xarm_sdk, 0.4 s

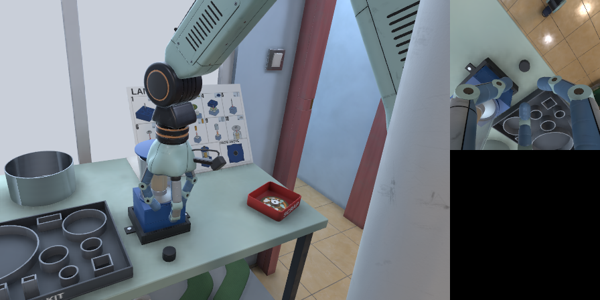R 380 187 135, -1 0 -100, -38 92 0, 42, tips 0 -29 146, 25 14 146, -25 14 147. Camera -107 358 503, 79 -46 -41, -46 -88 10
arm.set_servo_cartesian([379.8, 186.6, 135.4, 179.9, -0.5, -157.4])
arm.set_gripper_position(249)
arm.move_thumb(0.0, -28.8, 146.3)
arm.move_index(24.8, 14.2, 146.2)
arm.move_middle(-25.2, 14.4, 146.7)

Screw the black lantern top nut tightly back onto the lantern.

arm.set_servo_cartesian([379.3, 186.1, 64.9, 179.9, -0.3, -157.6])
arm.move_thumb(0.0, -28.9, 146.3)
arm.move_index(24.8, 14.3, 146.2)
arm.move_middle(-25.1, 14.9, 146.7)
